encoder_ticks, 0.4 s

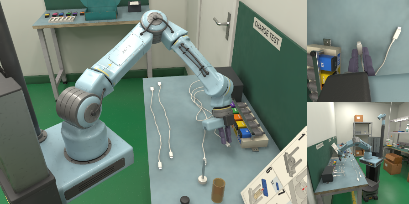R joints -13 64 -65 112 45 40 24, 448 -312 851, -15 -43 -89, -94 34 -1, 11. Torso joints 505. Base. Camera -250 -754 1525, 53 65 -54, 76 -65 -3
1897,2772,1313,3325,2555,2498,2321,11,505,0,0,2048

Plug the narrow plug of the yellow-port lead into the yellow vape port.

1901,2659,1377,3378,2601,2359,2135,0,504,0,0,2048
